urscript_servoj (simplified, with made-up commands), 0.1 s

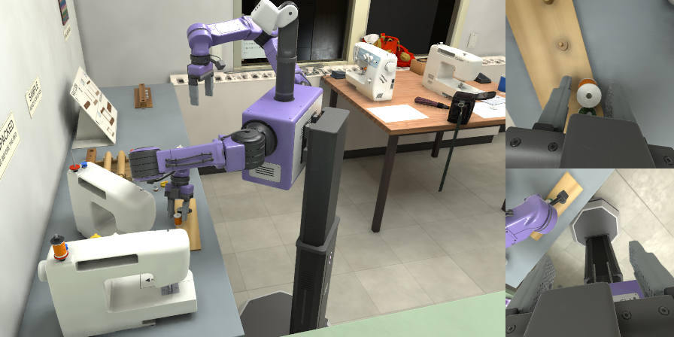R joints 141 20 79 99 102 110 -141, 359 1 445, 0 0 -100, 0 -100 0, 94. L joints 89 41 61 117 43 101 -33, 374 193 45, -5 32 -95, 99 14 0, 45. Torso joints 828. Base. Camera -374 1258 973, 34 -80 -49, -92 -40 2
right: servoj([2.4611, 0.3431, 1.3709, 1.7322, 1.7849, 1.9278, -2.4598])
right: rq_move(0)
left: servoj([1.5471, 0.7127, 1.0718, 2.0491, 0.7511, 1.7563, -0.5677])
left: rq_move(133)
set_torso([0.828])
set_base([0.000, 0.000, 0.0000])

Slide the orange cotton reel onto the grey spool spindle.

left: servoj([1.5366, 0.7142, 1.0665, 2.0439, 0.7434, 1.7445, -0.5627])
set_base([0.000, 0.000, 0.0002])
